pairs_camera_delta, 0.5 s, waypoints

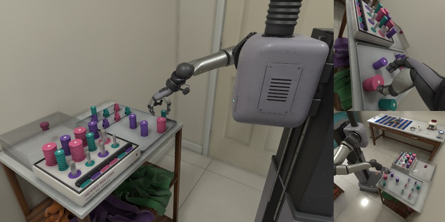R -28 6 923, -1 90 44, -100 2 -7, 46, tips 12 10 104, 20 68 105, 6 69 105, -8 34 55. Base. Camera 521, 1 -89 -45

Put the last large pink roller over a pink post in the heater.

position x=+4 y=+23 z=+19 rotation rx=+0.3 ry=+0.5 rz=-0.1 grip=-1 thumb thumb_x=+0 thumb_y=+0 thumb_z=+0 index index_x=+0 index_y=+0 index_z=+0 middle middle_x=+0 middle_y=+0 middle_z=+0 ring ring_x=+0 ring_y=+0 ring_z=+0 | base forward=+0 left=+0 turn_left=+0.0
